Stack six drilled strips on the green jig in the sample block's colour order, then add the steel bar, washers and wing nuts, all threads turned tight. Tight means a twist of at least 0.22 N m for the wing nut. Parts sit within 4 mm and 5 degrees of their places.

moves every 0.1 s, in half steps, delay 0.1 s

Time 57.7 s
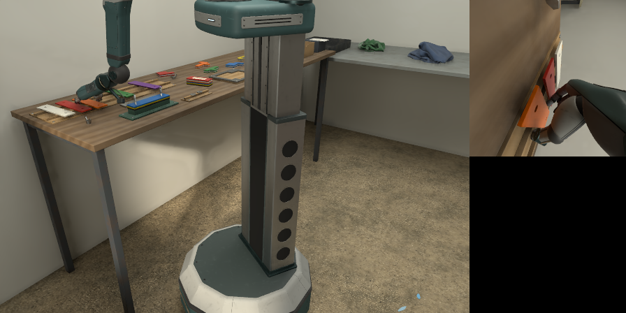C527 R353612600464559572410500456038t515510624i514583625m506543574e418493569

Rt500507500i501494500
Rt501513500i501488500
Ri501488500
Rt501501500i501498500
Rt500504499i501494499m500500498
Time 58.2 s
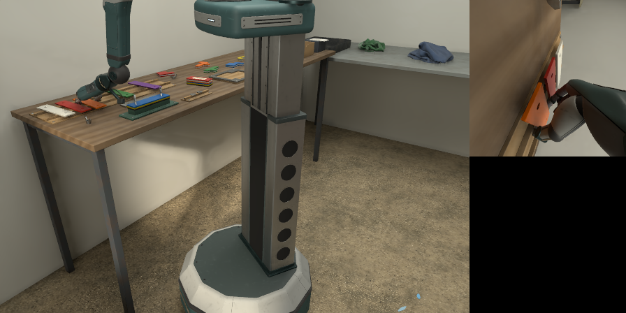C527 R353612600464559572410500456029t515516625i515578626m506543574e418493569

Rt501510498i502489498m500500497
Rm500500497
Rt500514498i501486498m500500497
Rt500513498m500500497
Rm500500497
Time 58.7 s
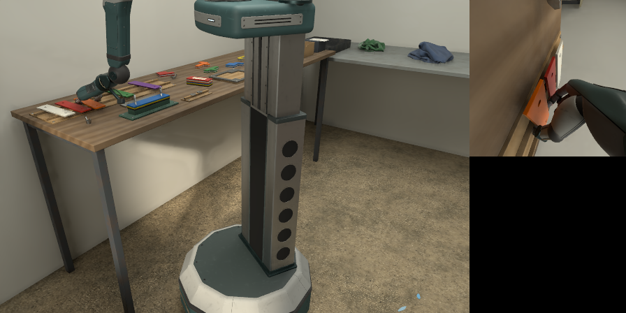C527 R353612600464559572410500456028t515517624i515577625m506543570e418493569

R500500500m500500497
R500496500
R502474499m500500497
R507448499
R536422496493504498500m500500497
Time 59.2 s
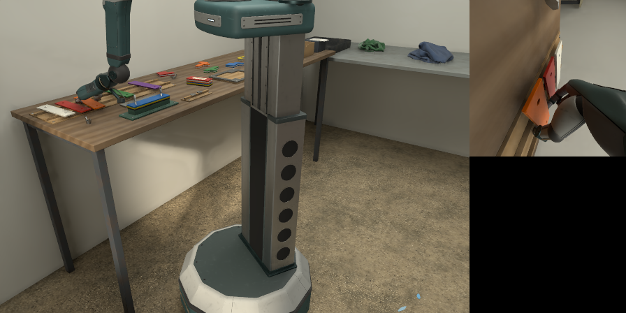C527 R353611600464559572410500456028t515517624i515577625m506543567e418491569

R572414493486510496500
R605430491481516495500
R624456491479520494500m500501499
R634474490476522494500
R637480490476524494500
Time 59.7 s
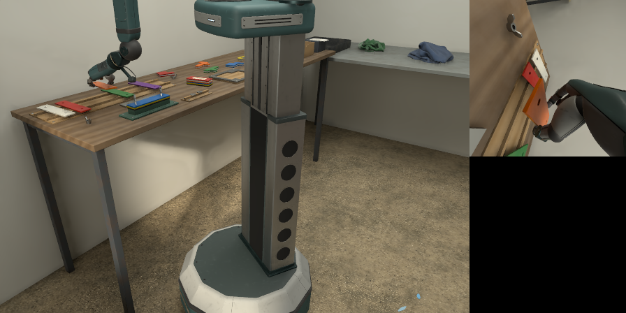C527 R374593597473569568406498465028t515517624i515577625m506544564e422467571

R639482489476526494500
R639482489476528494500
R636482489478530495500
R630484491478532495500
R610488495481530495500
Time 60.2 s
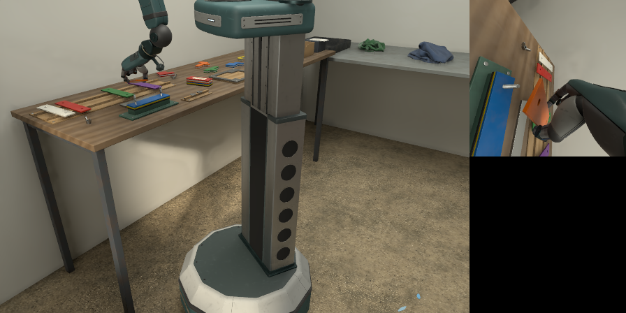C527 R413588592493584555400498491028t515517624i515577625m506544563e431455579

R584494498479530497500
R545504504473536502500
R513514510465542505500
R490516510459550510500
R482512510456554513500
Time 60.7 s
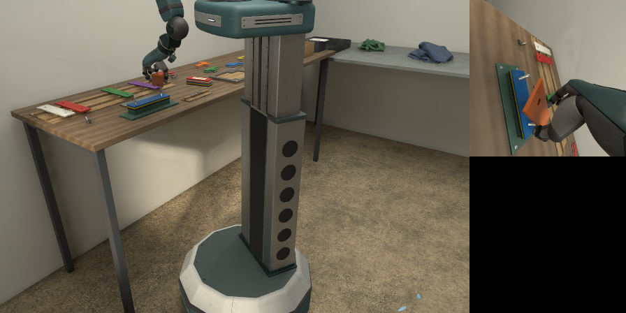C527 R427589592506595531403499524028t515517624i515577625m506544563e436453585

R479508509458556519500
R479508509463558521500
R480510511466558525500
R482510515469558528500
R484510516471558534500
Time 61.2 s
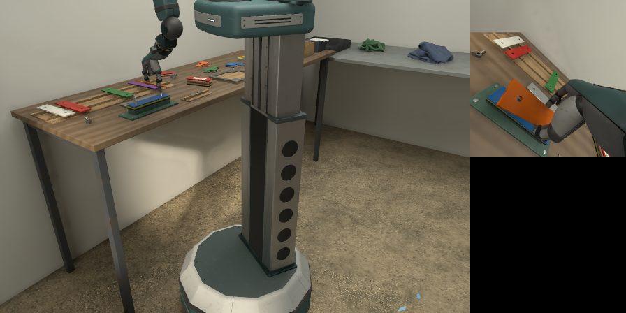C527 R421592593494600495428499570028t515518624i515576625m506544563e437454587

R488512517474558537500
R491514518478554539500
R494514518481548539500
R496512514487536531500
R499508508492522522500
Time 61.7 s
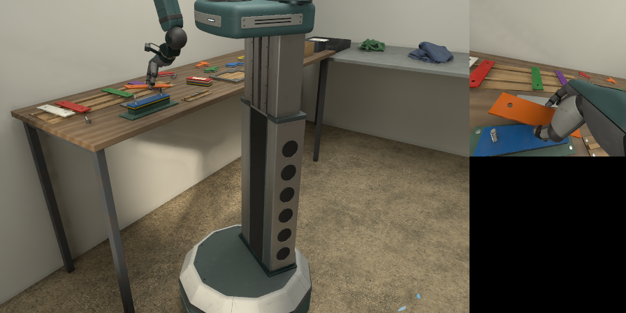C527 R417595597457589486469500595027t515518624i515575625m506544563e436465592

R501504504496512511500
R501502502500502503500
R499498498503494495500
R501494494507484486500
R501490489510472474500
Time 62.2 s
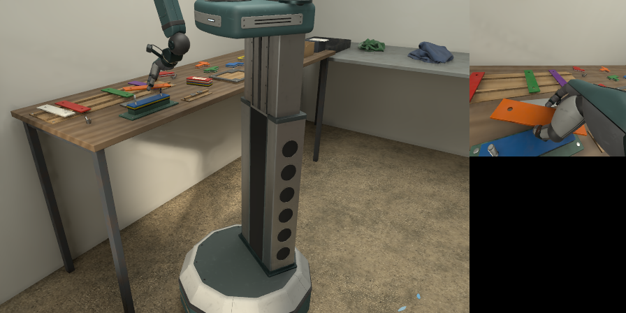C527 R417595598452587487473500596027t515518624i515575625m506544563e436466592

R502488483513460466500
R501490473516456466500
R500494469514458473500
R498496473510468481500
R499498480507478489500
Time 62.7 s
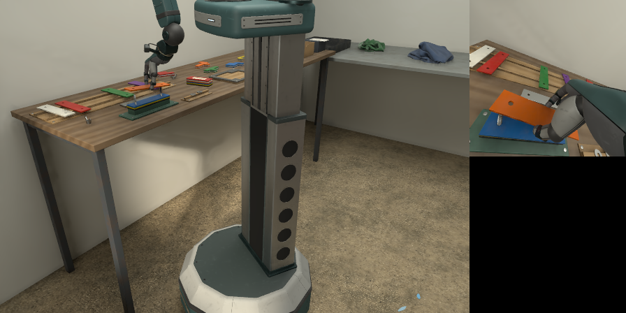C527 R418594592481597487442499581027t515518624i515575625m506544563e435456587

R500500487503488495500
hold
hold
hold
hold
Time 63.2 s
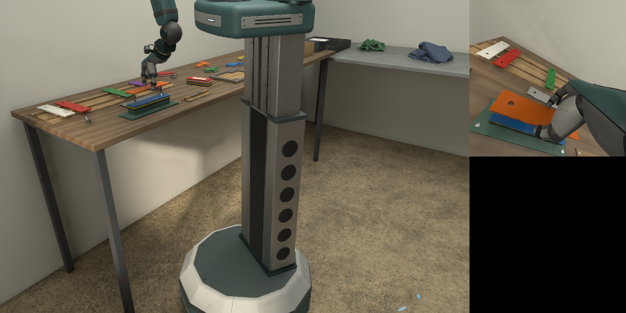C527 R418594590486598489436500577027t515518624i515575625m506544563e435456586

R498504501501502504500
R500508503501504507500
R500510503
R500508500
R500508500501500502500
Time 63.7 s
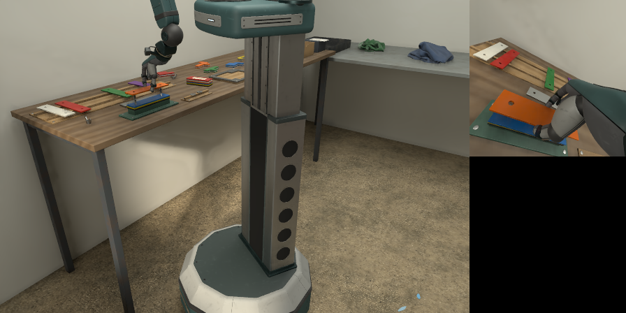C527 R418595590483598489438498578027t515518624i515575625m506544563e434459586

R500510500
R500510500
R500508500
R500506500
hold
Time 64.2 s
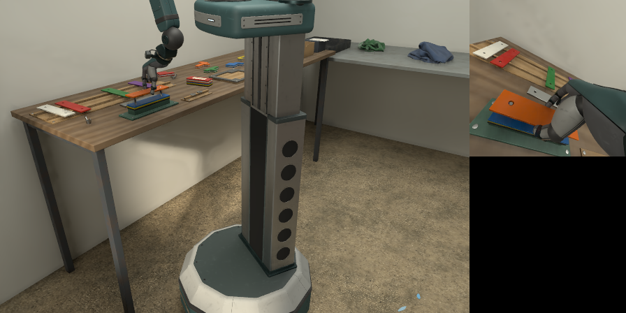C527 R418598590482598490438497578027t515518624i515575625m506544563e433462587

hold
hold
R500506500
R500514500
R500524500
R500530500t500509499i501491499
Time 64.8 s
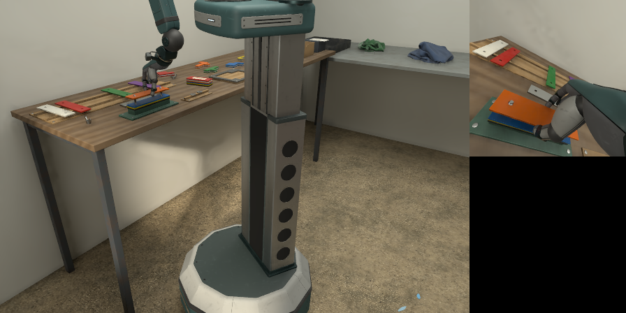C527 R418600590482598490438497578027t515518624i515575625m506544563e432465588

R500526500t500503500i501497500
R502518499t500499500i500501500
R500508500t500497500i500503500
hold
R500500500i500501500
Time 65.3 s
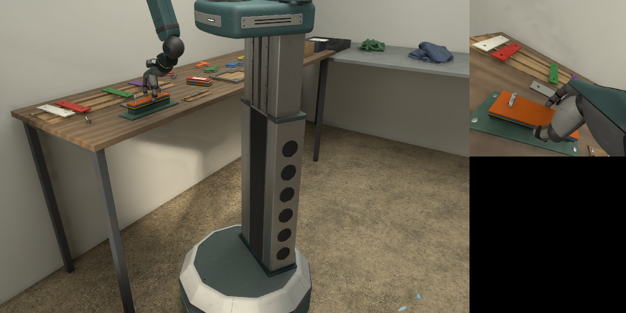C527 R418605590482598490438497578030t515516624i515577625m506544563e431469588

Rm500500502
Ri500501500m500499506
Rm500498507
Rm500499507
Rm500500505
R500496500502498499500t500497500i500503500m500501504
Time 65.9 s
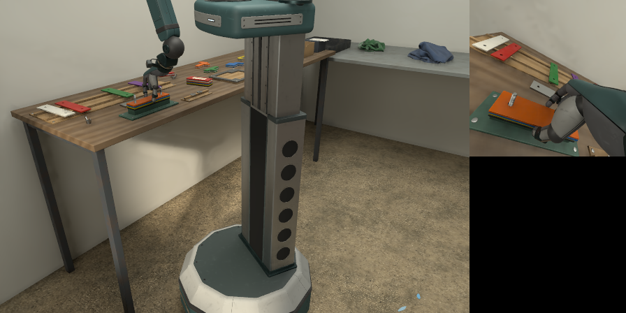C527 R418605590482598490438497578031t515515624i515579625m506543571e431469588

R494480499504494499500
R486462496509486498500
R464454491517472496500
R443456487523460494500
R425468484526456494500
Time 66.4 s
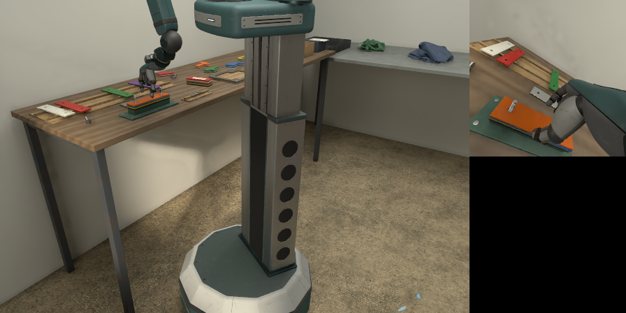C527 R413597590486599497426492567035t514512624i515581625m506544574e430460583

R415478482529454494500
R411486480530452496500
R407492478530454496500
R404496478532454497500
R401498478533456499500
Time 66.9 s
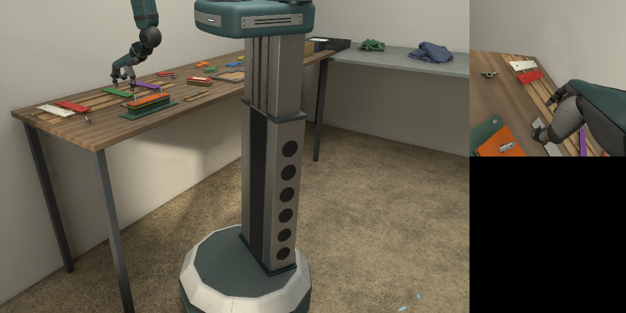C527 R391593586488598518405483528035t514512624i515581625m506544574e425458571

R400500476536456499500
R397502476536458499500
R397502476537458501500
R397504476537460501500
R394506476540460501500
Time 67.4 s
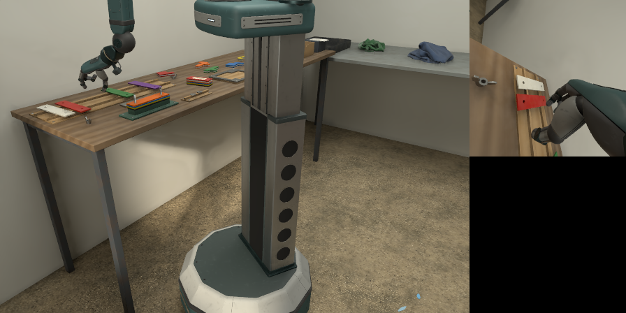C527 R366593582478589540402482488035t514512624i515581625m506544574e420463564

R394510476541462502500
R398518478542464504500
R406528477539466504500
R425538482535472505500
R447544486528480503500
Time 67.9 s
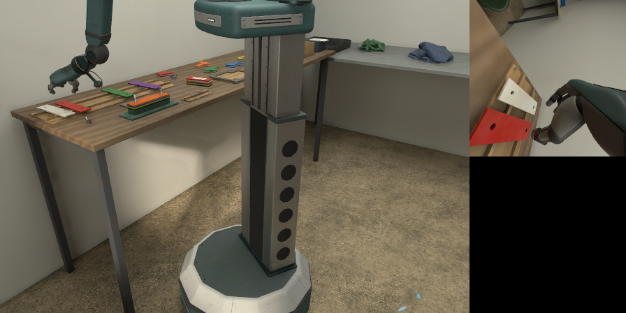C527 R336597577459568561415494448035t514512624i515581625m506544574e414480556

R471540490518486503500
R488530495510492502500
R497520497504496502500
R499512498503498500500
hold
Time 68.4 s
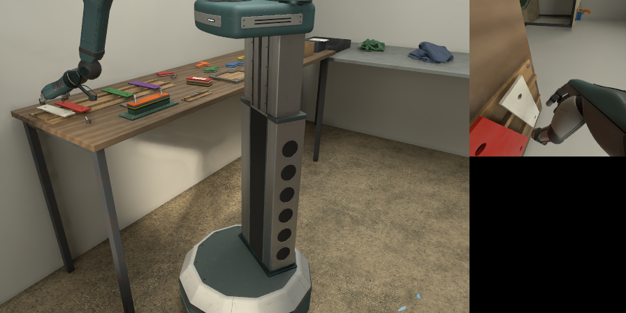C527 R331605576452559565420500441035t514512624i515581625m506544574e413490554

hold
hold
R502508499
R504516499
R504528499
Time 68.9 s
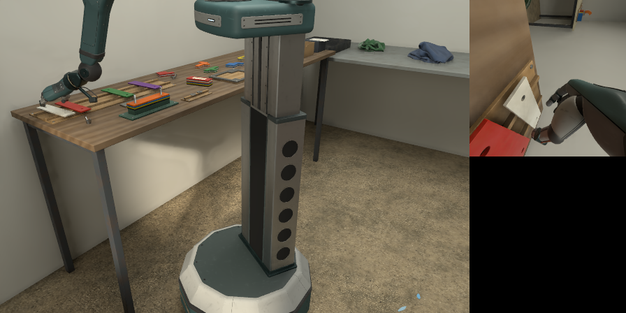C527 R331606576452559565420500440035t514512624i515581625m506544574e413491554

R503532500
R503528500
R500518500
hold
hold
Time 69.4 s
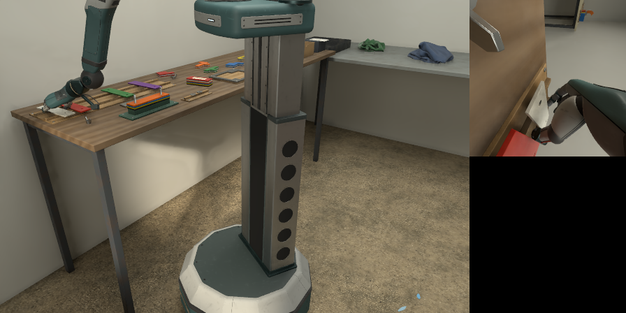C527 R331612576452559565420500440035t514512624i515581625m506544574e414498554

hold
Rt500506500i500489500
hold
Ri500495500
Rt501502500i501498500
Rt501507500i501494499m500500498
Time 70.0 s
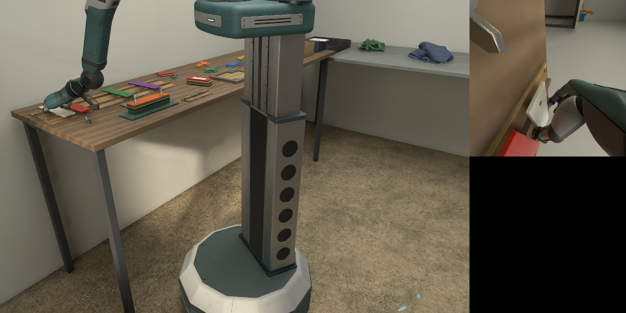C527 R331612576452559565420500440030t514515624i515576626m506544574e414498554

Rt501512499i501488498m500500497
Rt501513498i501486497
Rt501514498i502485497m500500497
Rm500500497
Rm500500497
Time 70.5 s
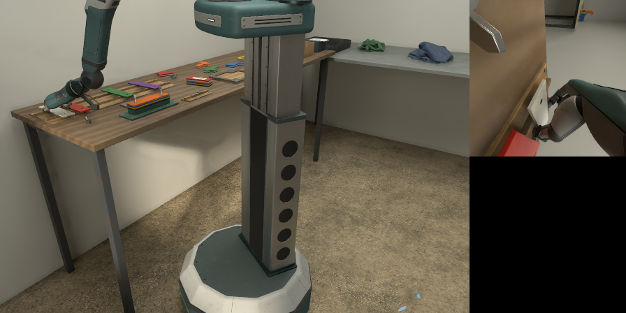C527 R331612576452559565420500440027t515517624i516574625m506544570e414498554

Rm500500497
R500488500
R502466499m500500497
R518438503497502500500
R549418509492508496500m500500497
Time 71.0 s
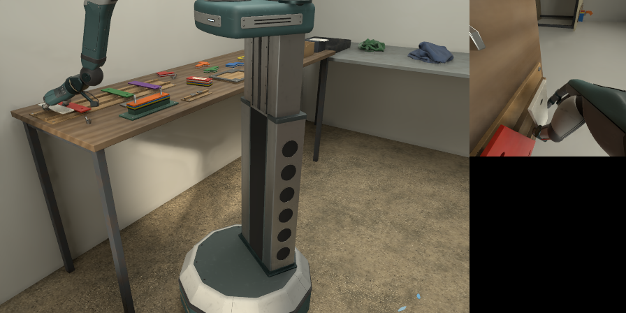C527 R333606576452559565419500441027t515517624i516574625m506544566e413490554

R580420515488512495500
R609444519484516493500
R624468522482520491500t501514498m500501498
R630480525482522491500
R631484527482524491500
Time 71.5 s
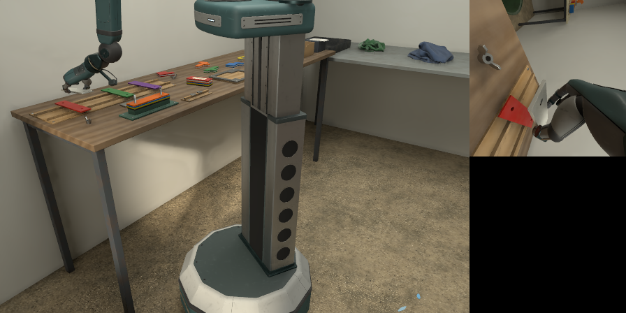C527 R357593579464570562413498451028t515517624i516574625m506544563e417470558

R633486525481526492500
R633486525481528492500
R633486525481528492500
R631486527481530492500
R631486527482532494500
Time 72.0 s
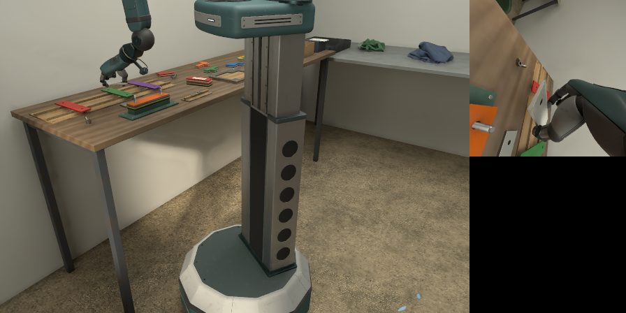C527 R395590585484582554403497476028t515517624i516574625m506545562e425457569

R629486528482534494500
R624488525482536494500
R607490523483536496500
R582496521485532497500
R548502517480534501500
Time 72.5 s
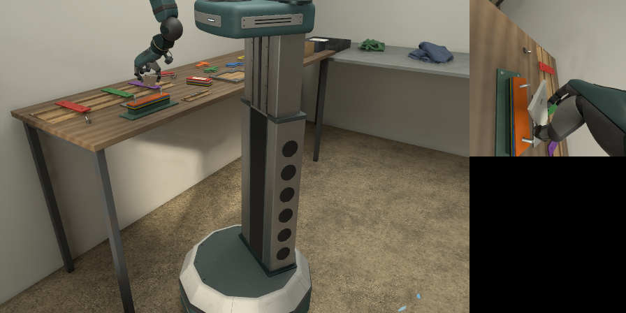C527 R424587589502590543400499506028t515517624i516574625m506545562e433453581

R514510517470540504500
R491512515464546509500
R480510511461552512500
R478510511462554516500
R477510513465556521500
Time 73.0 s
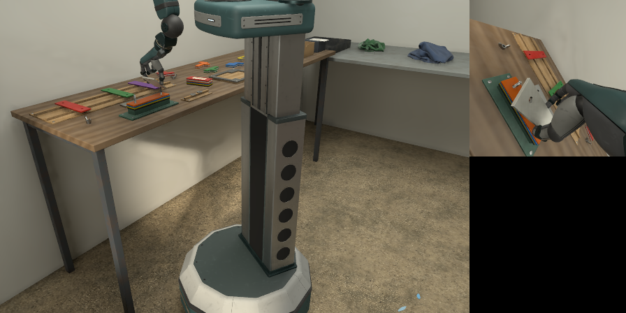C527 R423590591506599513410499543028t515517624i516574625m506545562e436451584

R480510514468556524500
R482510515469556528500
R486512517471556531500
R488514520474556534500
R491516520478552536500
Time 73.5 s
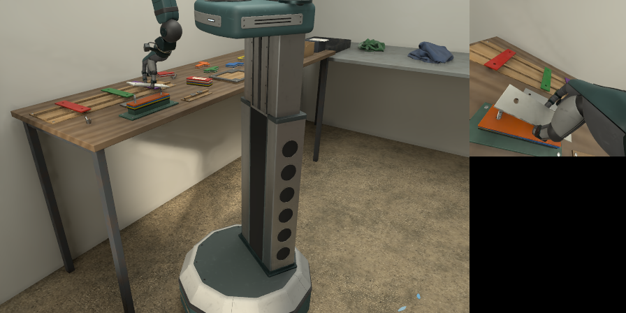C527 R417593595477596487447499585027t515517624i516574625m506545562e436456588

R494516521481548539500
R497514515485540536500
R499510511490528526500
R501506507494514515500
R500502503498506507500
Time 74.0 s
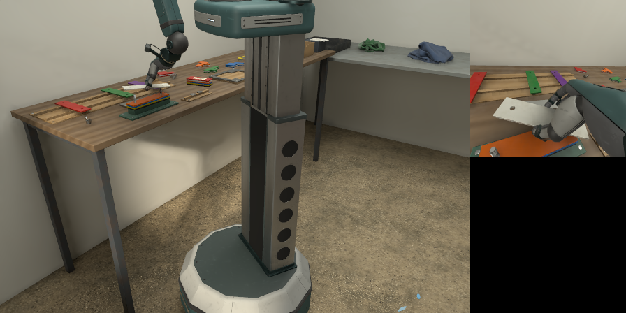C527 R415596598450585487475500597027t515517624i516573625m506545562e435466592

R502498499502498499500i500488498
R501496494505488488500
R501492489509476477500
R500488482513462466500
R500488474516454463500
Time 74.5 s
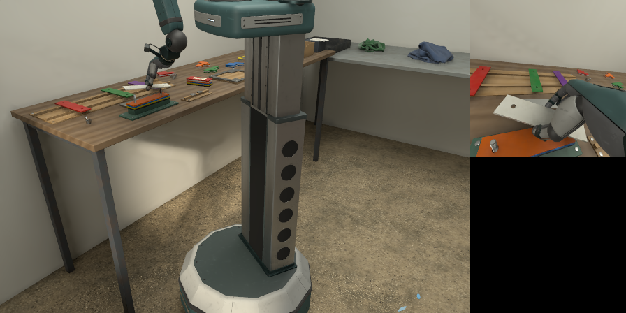C527 R416595597460590486465499594027t515518624i514574625m506545562e435464591

R500492466517452468500
R500494466515458474500
R500496474512468483500
R500500484505482491500
R500500490
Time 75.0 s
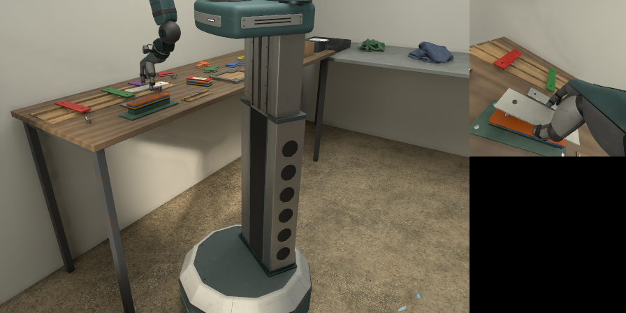C527 R417594590488599489433500574027t515518624i514574625m506545562e434455585

hold
R499500498500500500500
hold
R500502500
R501508502504498502500
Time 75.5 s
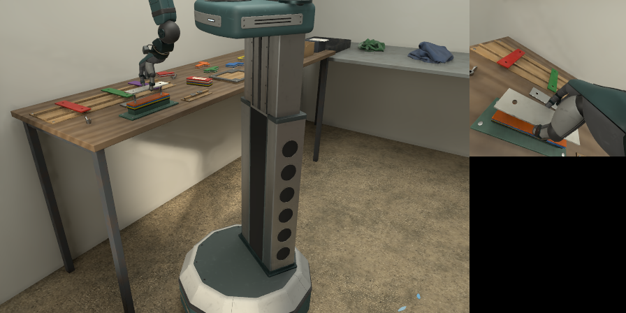C527 R417594589488599489433500574027t515518624i514574625m506545562e434455584

R501510502
R498510501
R498510501501500502500
R500512500
R500510500
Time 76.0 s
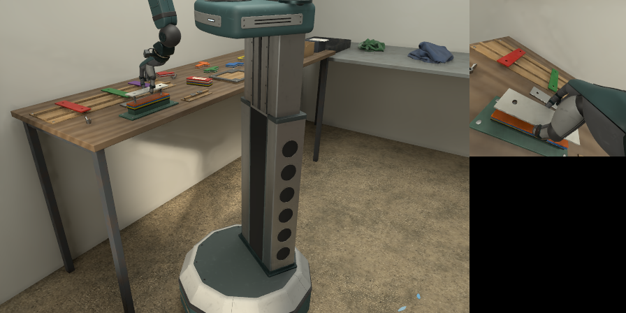C527 R417597590487599491432498573027t515518624i514574625m506545562e433459585

hold
hold
R502500499
Rt499513498i502487498
R500504500
R500510500
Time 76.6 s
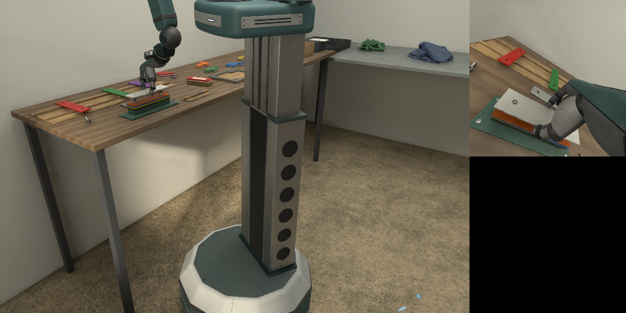C527 R417598589487599491432497573027t515518624i515574625m506545562e432460586

R500518500
R500526500
R500526500t500507499i501493499
R500518500t500501500i500501500
R500510500t500498500i500502500
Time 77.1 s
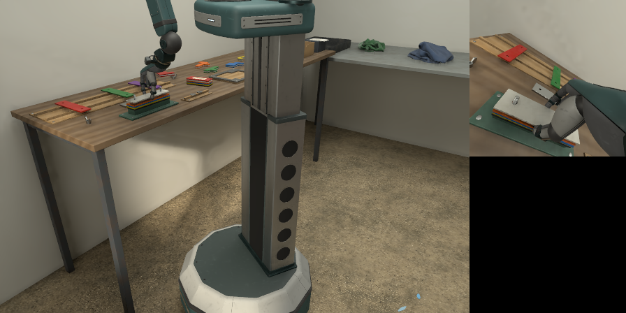C527 R417603589487599491432498573027t515518624i515574626m506545562e431465587

Rt500496500i500504500
hold
hold
Rt501500500i500502500m500499505
Rt500501500i500501500m500498507
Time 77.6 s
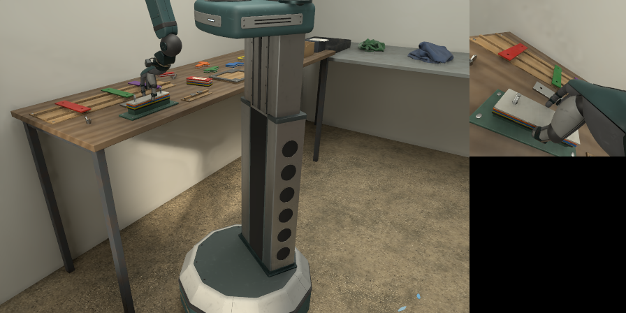C527 R417604590487599491432498573033t515514624i515578626m506544563e431467587

Rm500499509
Rt500501500
Rm500501505
hold
Rm500500502
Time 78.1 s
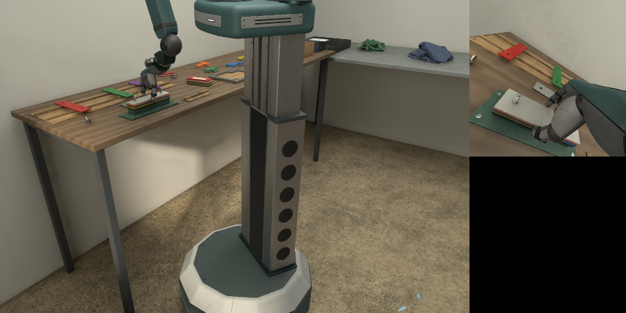C527 R417604590487599491432498573032t515515624i515579626m506544573e431467587

R497490500502496499500t500497500i500503500
R490472498507490499500
R473458496514478499500t500497500
R451458497523466497500
R431466495529456494500
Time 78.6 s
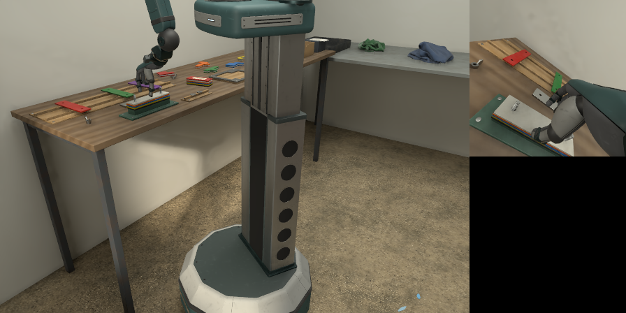C527 R412597589489599499422492562036t515512624i515582626m506543574e431460583

R418476492532452494500
R411486490532452494500
R407492491533454496500
R404494491534454498500
R404498491536456499500
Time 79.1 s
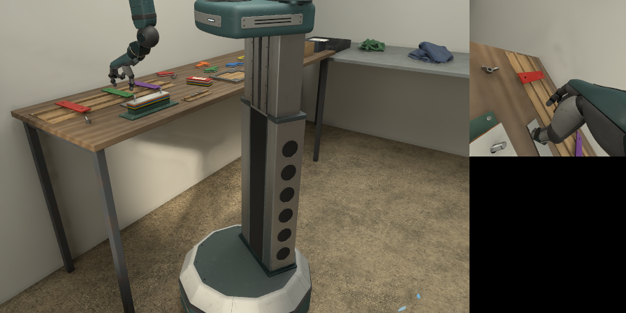C527 R389593589489596525403484520036t515512624i515582626m506543574e426458573

R401500491538456499500
R401504491538458499500
R399504490541460500500
R399508490541460500500
R400514489543462501500
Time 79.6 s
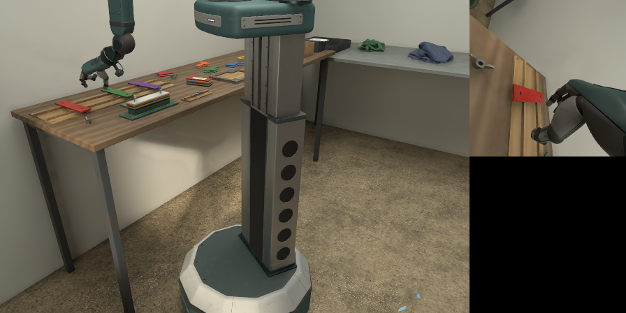C527 R362593588476582551404486476036t515512624i515582626m506543574e420466565

R404522491544464503500
R416530492541468502500
R432540494535474502500
R456542494527482501500
R481538495517490502500
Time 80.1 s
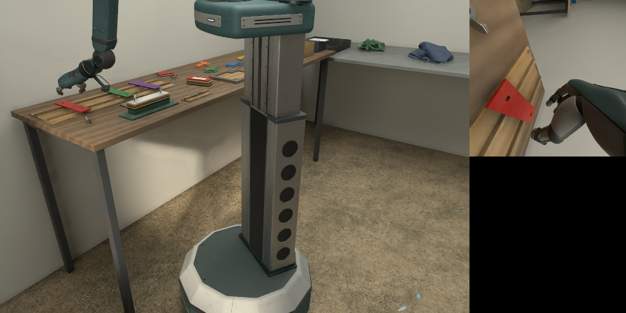C527 R342601588459562567414498449036t515512624i515582626m506543574e415483561

R493528495508494501500
R497518497
R499508498
hold
hold
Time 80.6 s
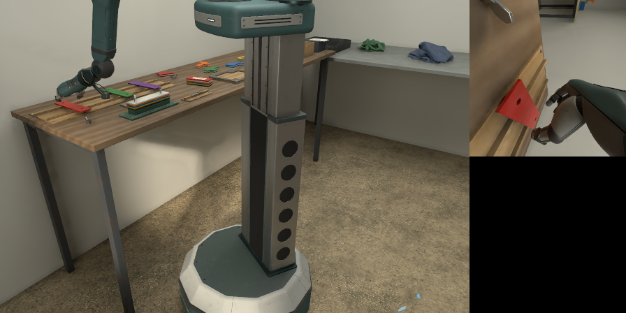C527 R341605587457559568415500447036t515512624i515582626m506543574e415488561

R503508500
R507516502
R508526504
R508532504
R507530502500500500500
R503518500
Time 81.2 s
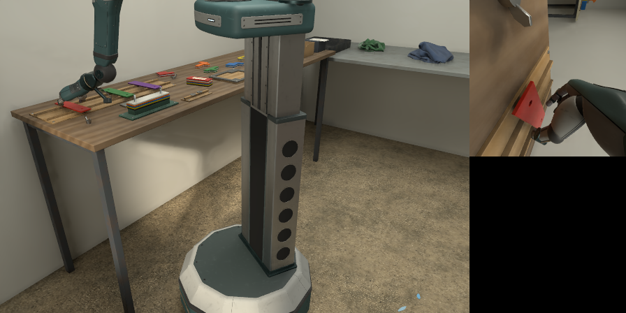C527 R342611588458559569415500447036t515512624i515582626m506543574e415494561

R502510499
hold
hold
Rt500507500i500494500
Rt500502500i500498500
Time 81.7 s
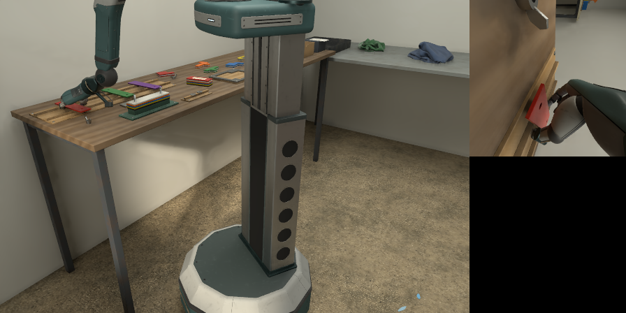C527 R342613588458559569415500447035t515513624i515581626m506543574e415495561

Rt501507500i501494500m500500499
Rt500501500i500498500m500500501
Rt501506499i501493499m500500499
Rt501510498i501489498m500500497
Rt501513498i502486498
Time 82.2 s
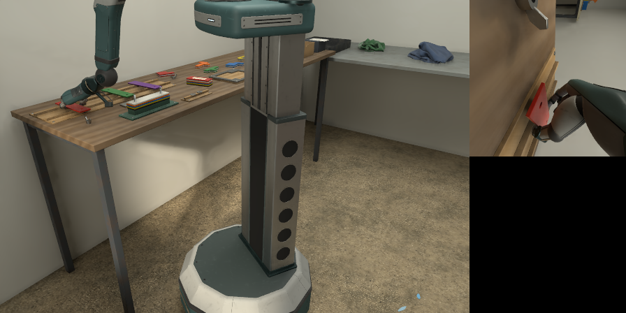C527 R342613588458559569415500447029t515516624i515577625m506543574e415495561

Ri501488498m500500497
Rt500513498i501486498m500500497
Rm500500497
Rm500500497
R500494500
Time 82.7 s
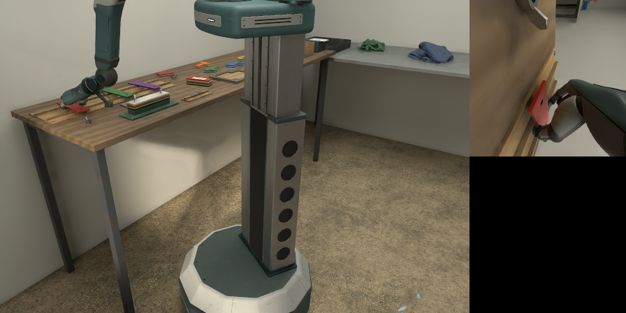C527 R342613588458559569415500447027t515518624i515576625m506544568e415495561

R500474500m500500497
R506448501498502501500
R535424502493506498500
R569412502489510496500m500501497
R602430504485514494500
